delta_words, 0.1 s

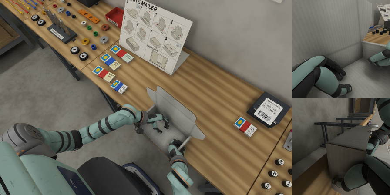R 95 807 170, 59 69 42, -66 11 74, 7, tips 15 30 104, 17 49 103, 4 50 104. L 17 810 255, 39 82 -42, -81 9 -58, 21, tips 12 -21 105, 17 -57 105, 3 -54 104. Base. Camera 1678, -7 88 47, 100 8 0

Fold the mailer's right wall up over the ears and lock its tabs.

R right 3 down 7 away 4 tipaway 1 tipright 1 close 7t499506498i501500500m500500499 L left 1 down 9 tipnear 1 tipleft 1 close 2t500500500i500500500m500503501 B500500500
